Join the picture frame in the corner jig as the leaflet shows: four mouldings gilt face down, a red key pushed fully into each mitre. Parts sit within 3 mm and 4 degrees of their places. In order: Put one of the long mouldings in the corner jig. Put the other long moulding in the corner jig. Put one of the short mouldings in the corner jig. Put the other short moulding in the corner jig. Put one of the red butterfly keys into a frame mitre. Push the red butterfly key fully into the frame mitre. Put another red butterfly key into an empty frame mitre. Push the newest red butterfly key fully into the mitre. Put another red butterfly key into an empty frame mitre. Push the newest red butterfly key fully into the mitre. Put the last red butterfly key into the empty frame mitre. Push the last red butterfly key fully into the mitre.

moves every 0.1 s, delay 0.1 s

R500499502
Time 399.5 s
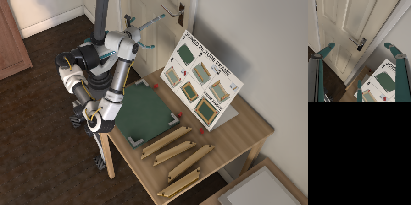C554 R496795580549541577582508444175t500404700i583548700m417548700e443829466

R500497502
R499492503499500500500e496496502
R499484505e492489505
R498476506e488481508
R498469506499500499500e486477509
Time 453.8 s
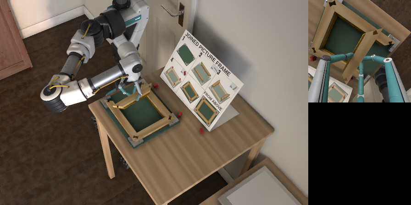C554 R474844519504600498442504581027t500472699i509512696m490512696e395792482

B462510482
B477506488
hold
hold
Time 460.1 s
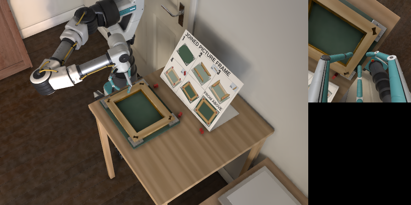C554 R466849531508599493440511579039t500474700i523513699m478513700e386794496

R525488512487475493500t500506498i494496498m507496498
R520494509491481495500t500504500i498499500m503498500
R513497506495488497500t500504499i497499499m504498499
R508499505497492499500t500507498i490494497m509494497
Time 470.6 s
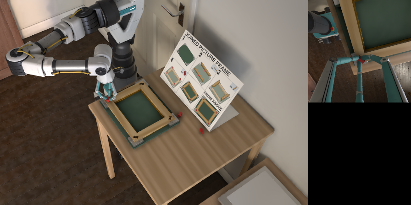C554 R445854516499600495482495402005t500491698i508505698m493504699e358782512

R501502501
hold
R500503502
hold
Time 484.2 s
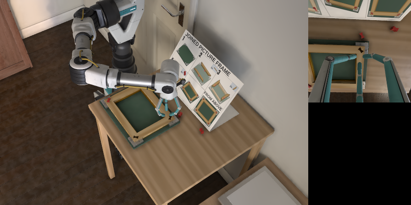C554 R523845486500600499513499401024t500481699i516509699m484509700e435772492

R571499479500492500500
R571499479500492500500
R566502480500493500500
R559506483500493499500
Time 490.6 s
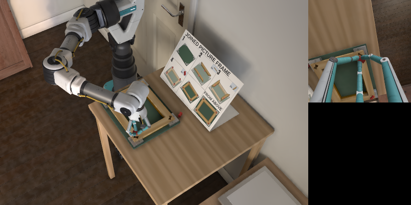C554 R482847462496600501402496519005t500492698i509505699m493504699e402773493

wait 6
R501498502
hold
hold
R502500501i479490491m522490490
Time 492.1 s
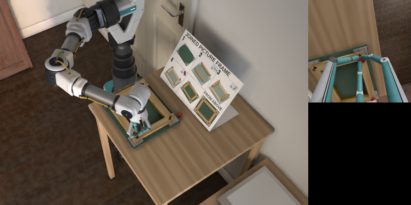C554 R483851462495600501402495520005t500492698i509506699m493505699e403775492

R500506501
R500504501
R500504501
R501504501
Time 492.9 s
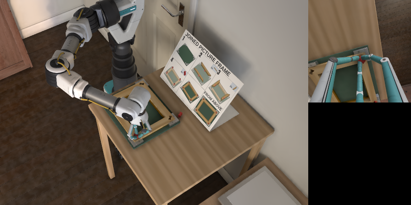C554 R483854462495600501402495520005t500493698i508506699m493505699e403776492

hold
R500501500
R501500500t500511496i480490491
hold
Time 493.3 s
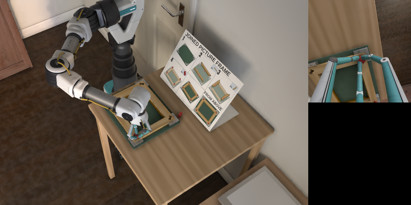C554 R483854462495600501402495520005t500493698i508506698m493505699e403776492

R501500501
R501500502
R500500503
hold
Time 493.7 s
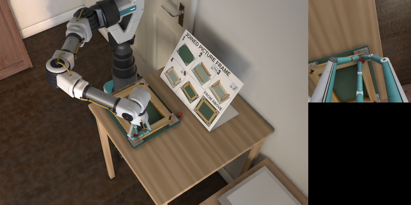C554 R483854462495600501402495520005t500493698i509506698m493505699e403776492

R499500502
R498500501
Rm523489489
R499500500
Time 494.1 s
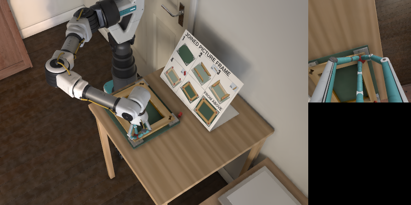C554 R483854462495600501402495520005t500493698i509506698m493505699e403776492

R500500499
R501500499
R502501500
hold
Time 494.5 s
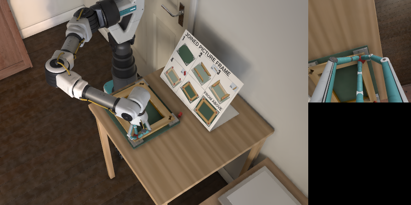C554 R483854461495600501402495520005t500493698i509506698m493505699e403776492

R501502502
R500502502
R500503502
hold
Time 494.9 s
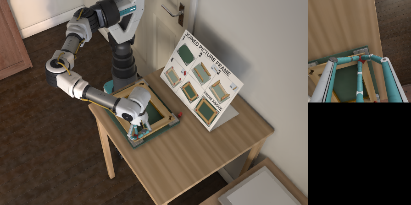C554 R483854461495600501402495520005t500493698i509506698m493505699e403776492

hold
R500498502
R500493504
R501484511
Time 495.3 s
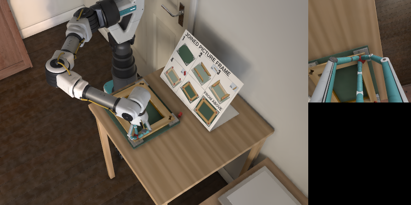C554 R483854462495600501402495520005t500492698i509506698m493505699e403776492

R503477521499500499500
R506478537499500498500i479491491m523490489
R509488551499500497500e490494503
R510502558500500497500e492499502
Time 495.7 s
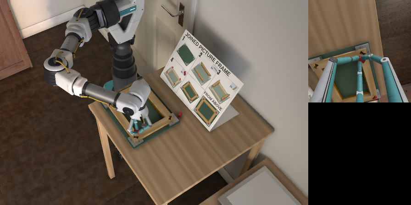C554 R484848469497600500402497520005t500492698i509506698m493505699e401773493

R510513556500500497500e493503501
R507522544e495507500
R505526529
R503522515
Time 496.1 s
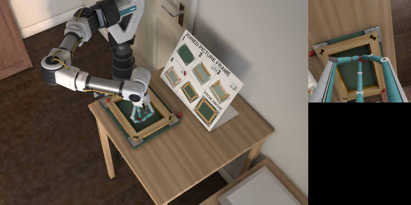C554 R487852485499600500402499520005t500492698i509506698m493505699e400774493

R502516507
R501510504
R500505502t500508498i484493494m518492492
R500503502t500503499i494498498m506497498
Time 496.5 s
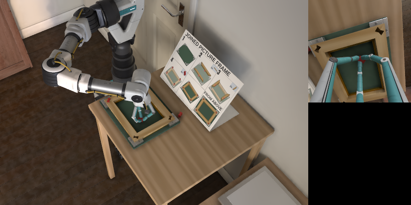C554 R488858488500600500402500520005t500492698i509506698m493505699e400776493

Rt500499500i501500500m499500500
Ri501501500m499501500
R500499501t500498500i501501500m499501500
Rt500498500i501501500m499501500
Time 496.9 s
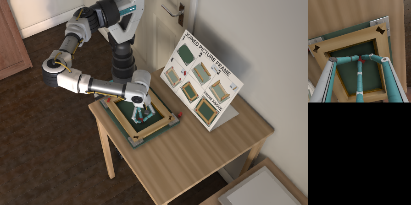C554 R488859488500600500402500520009t500491699i511507699m491506700e400776493

Rt500494500i505503500m494503500
Rt500494500i505503500
Rt500495501m495502500
Rt500497501i501500501
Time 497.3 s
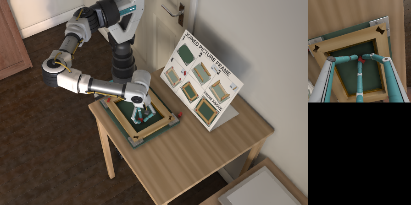C554 R488859488500600500402500520021t500484699i515510699m486509700e400776493

hold
Rt500499500
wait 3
R500498502500501500500
hold
R499498501
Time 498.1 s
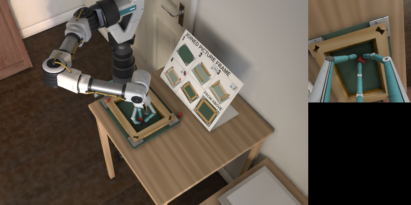C554 R488859488500600500402500521023t500482699i516509700m485509700e400776493

R499499501500501500500
Rt500503500i497498500m503498500
Rt500505500i495497500m505497500
hold
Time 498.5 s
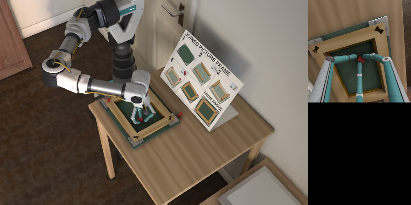C554 R487859488500600500402500521017t500485699i513508700m487507700e399776493

Rt500505500i495497500m505497500
Rt500505500i495497500m505497500
Rt500505500i495497500m505497500
Rt500501500i498499499m502499499
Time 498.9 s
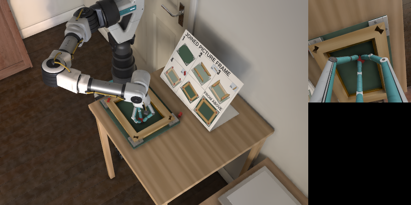C554 R487859488500600500402500522008t500490700i509505701m491505700e399776493

Rt500506497i490494495m509495495
Rt500512495i483490492m517490492
Rt500516493i478488490m522488490
hold
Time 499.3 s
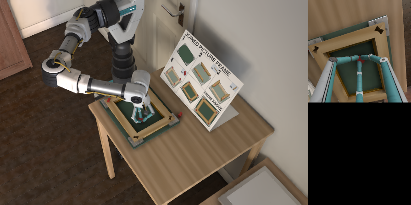C554 R487859488500600500402500522005t500491699i508504699m492504699e399776493

hold
R501495502t500514495i479488490
R501491501
R500480500
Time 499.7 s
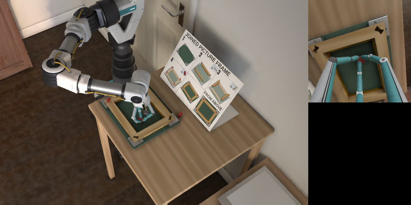C554 R487858488500600500402500521005t500492698i508505699m492504699e399776493

R499471497
R498466488
R496468476500499501500
R494478461500499502500
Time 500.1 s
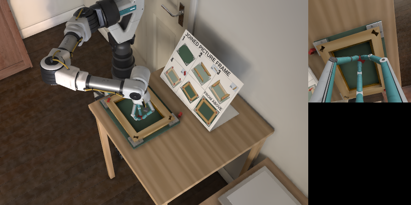C554 R487850485500600500402500521005t500492698i508505699m492504699e399774493

R492486450500499503500
R492493447500499503500
R492497452500499503500
R494500466500499502500
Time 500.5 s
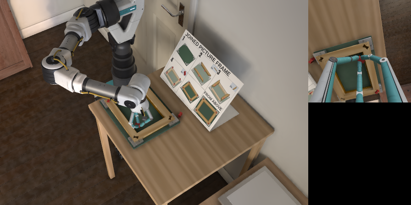C554 R484845467497600501402496520005t500492698i508505699m492504699e401773493

R496502480
R498505491
R499506497
R500505500e500499500
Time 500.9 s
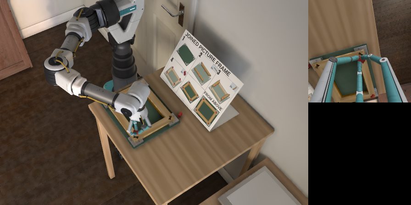C554 R483847462496600501402495519005t500492698i508505699m492504699e403774492

Re500499500
hold
hold
Rt500513495i478489489m521489490
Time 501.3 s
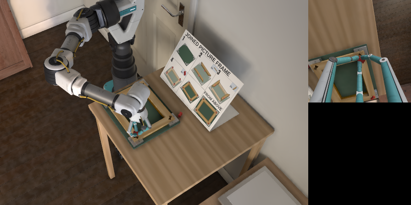C554 R483848462496600501402495519005t500492698i508505699m492504699e403773492

hold
R500499501
R500501501
R500505501500499500500
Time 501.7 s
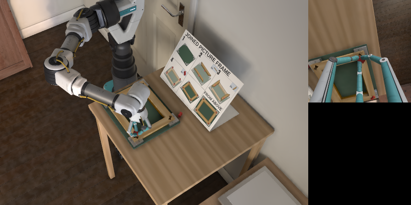C554 R483848462496600501402495519005t500492698i508505699m492504699e403773492

R500510501
R501512501
R501511501
R500508501
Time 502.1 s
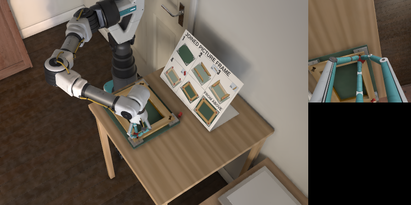C554 R483852462496600501402495519005t500492698i508505699m492504699e403775492

R500505502
R500504502
R500503502i478489490m522490490
R501503501
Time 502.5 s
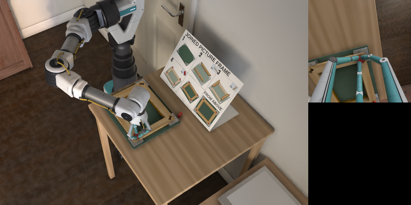C554 R483854462496600501402495519005t500492698i508505699m492504699e403775492

R501502501
hold
hold
hold
R500500502t500510497i483492493m516492493
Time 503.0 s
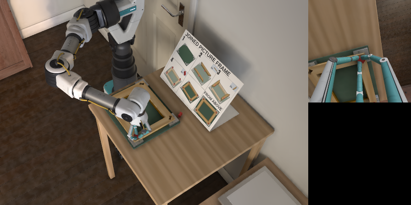C554 R483855462496600501402495519005t500492698i508505699m492505699e403776492

Rt500503499i494497498m506497498
Rt500499500i501500500m499500500
R500498501t500499500i501501500m499501500
R500496501t500498500i501501500m499501500
R500494501t500498500i501501500m499501500
